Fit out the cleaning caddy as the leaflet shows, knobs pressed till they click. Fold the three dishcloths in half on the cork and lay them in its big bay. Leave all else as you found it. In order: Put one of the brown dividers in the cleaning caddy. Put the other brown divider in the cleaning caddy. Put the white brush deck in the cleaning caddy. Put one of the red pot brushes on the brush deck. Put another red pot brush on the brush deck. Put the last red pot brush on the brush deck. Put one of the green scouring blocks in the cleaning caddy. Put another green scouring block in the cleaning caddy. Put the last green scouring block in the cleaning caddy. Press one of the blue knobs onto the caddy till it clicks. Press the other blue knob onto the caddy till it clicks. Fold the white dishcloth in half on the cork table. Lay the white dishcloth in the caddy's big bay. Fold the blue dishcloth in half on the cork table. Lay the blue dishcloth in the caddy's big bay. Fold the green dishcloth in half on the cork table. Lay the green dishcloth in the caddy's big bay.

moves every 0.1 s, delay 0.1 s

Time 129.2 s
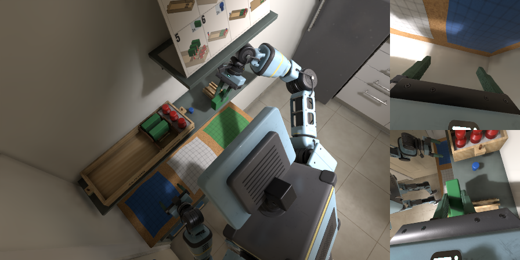C563 R514700384460582460429500571029e602692403 L456781303442557558429500429110e505797212

R466497461
R464498462
R463499463e466487491
R462500463e465485488
R462500463e464486486
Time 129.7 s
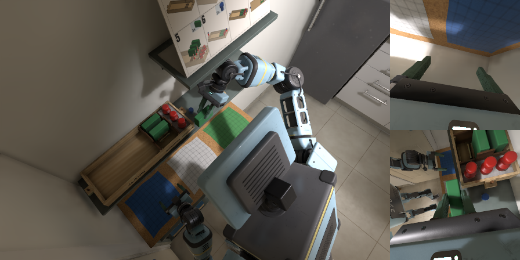C563 R495699363460582459429500571029e584685399 L456781303442557558429500429110e505797212

R462499463e462489484
R462500463e462489481
R462500463
R462499471
R461500486
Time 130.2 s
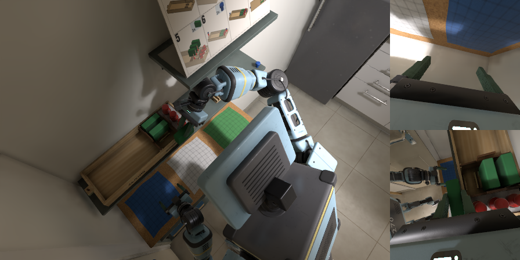C563 R474699343460582459429500571029e563679388 L456781303442557558429500429110e505797212

R466500501
R477501510
R486500513
R488500513
R490504510
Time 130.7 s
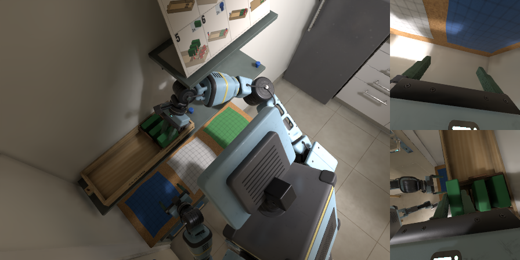C563 R461699345459582459430500571029e553681382 L456781303442557558429500429110e505797212

R495511505
R499515502
R501517501
R500513500
R500506500
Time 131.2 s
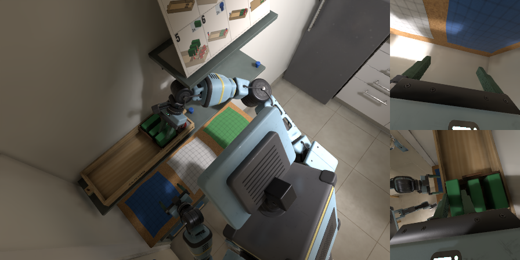C563 R459706347459582459430500571029e553684384 L456781303442557558429500429110e505797212

hold
R500500500
hold
R500501500
R500503500
R500505500
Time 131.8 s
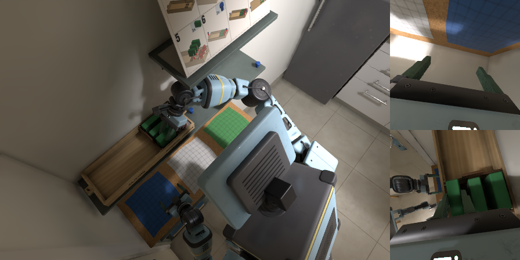C563 R459707347459582460430500571029e553685384 L456781303442557558429500429110e505797212

R500505500
R500505500
R500505500
R500505500
R500505500
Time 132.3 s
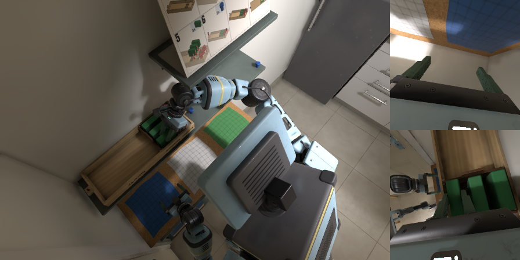C563 R459710347459582460430500571029e553686385 L456781303442557558429500429110e505797212

R500505500
R500505500
R500500500
hold
hold
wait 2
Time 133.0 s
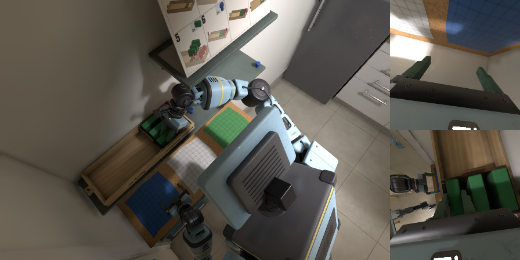C563 R459711347459582459430500571029e553687385 L456781303442557558429500429110e505797212

hold
R500500500500500500508
hold
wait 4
R500490500
R500481500
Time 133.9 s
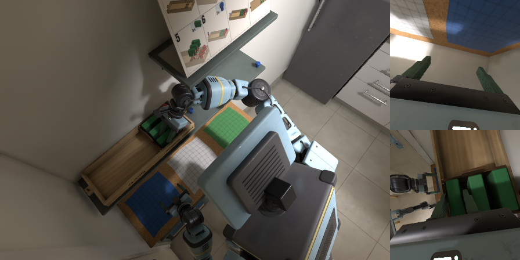C563 R459711347459582459430500571037e553686385 L456781303442557558429500429110e505797212

R500476499
R500479500
R500487500
hold
R500500500
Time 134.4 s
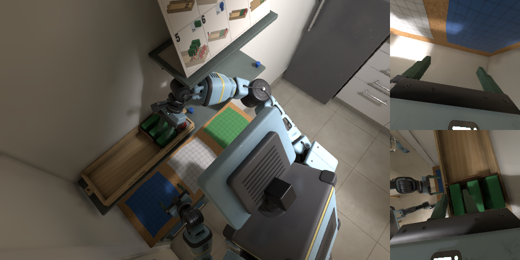C563 R459701347459582459430500571037e552683382 L456781303442557558429500429110e505797212

hold
R503500502
R518500513
R534500524
R542501530
R543501530500500499500e541505524
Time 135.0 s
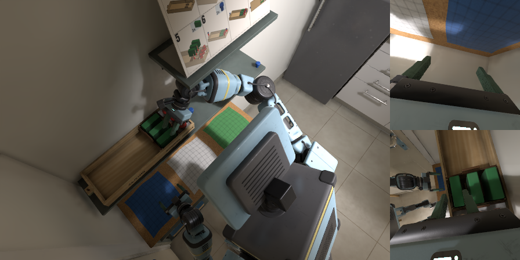C563 R468701354459582460430500571037e564684391 L456781303442557558429500430110e505797212

R542501529e540504520
R541501529501501499507e540507518
R541503532500505500500e542509517
R540504536500509500500e545508514
R540504538500511499500
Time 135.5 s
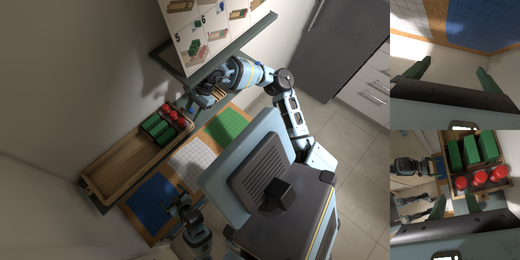C563 R491702371457582462434500575044e587688401 L456781303442557558429500430110e505797212

R540503537500511499500
R539504537500511500500
R539505538500511500500
R540505538500512500500
R540504538500512500500
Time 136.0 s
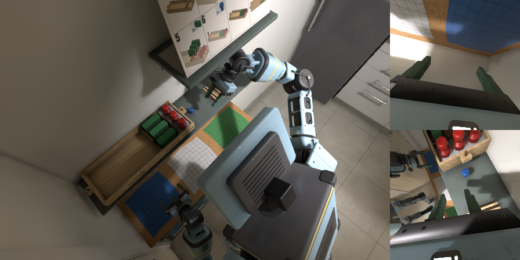C563 R512705392450582472451500587044e610696404 L456781303442557558429500430110e505797212

R540504538500511499500
R539504538500511499500
R539504538500512500500
R540504537500512500500
R541505538500511499500
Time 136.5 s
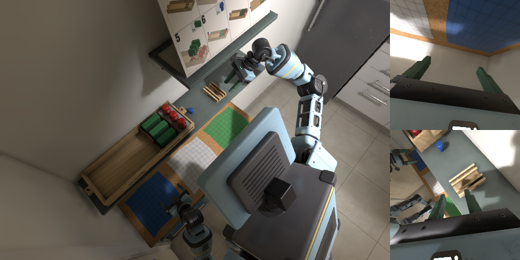C563 R533707412445582483471500596044e627705402 L456781303442557558429500430110e505797212

R540505538500511499500
R540504538500512500500
R540504538500512500500
R540504537501511500500
R540505537501511499500
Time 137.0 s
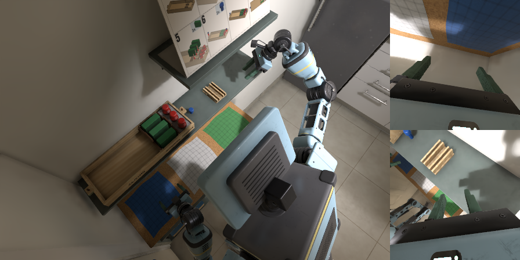C563 R555709433443582495492500600044e637711399 L456781303442557558429500430110e505797212

R540505538500512499500
R538506537500511500500
R530512532500507500500
R520516526
R510512515
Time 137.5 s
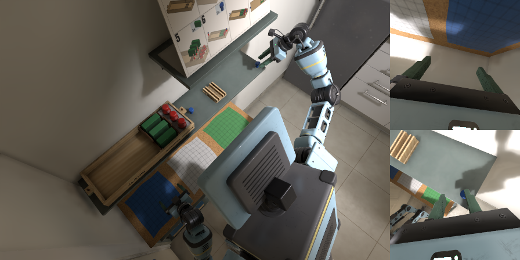C563 R574713452443582505509501600044e640713397 L456781303442557558429500429110e505797212

hold
R500500500
hold
R499501500500500500497
R496504500
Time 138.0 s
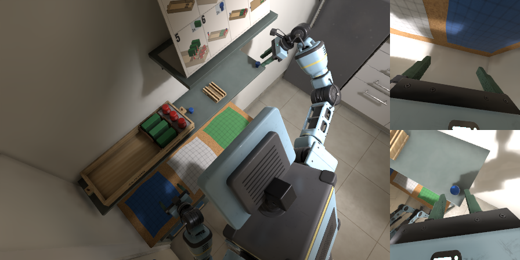C563 R576716454443582505509500600044e641713397 L456781303442557558429500429110e505797212

R493508500500500500497
R492510501
R492510501
R492510500
R492509500
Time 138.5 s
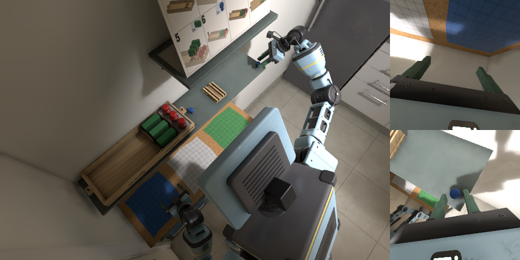C563 R572720455443582505509500600039e641714397 L456781303442557558429500429110e505797212

R495505501
hold
R500500500
hold
R500500500501500500461
R500500500
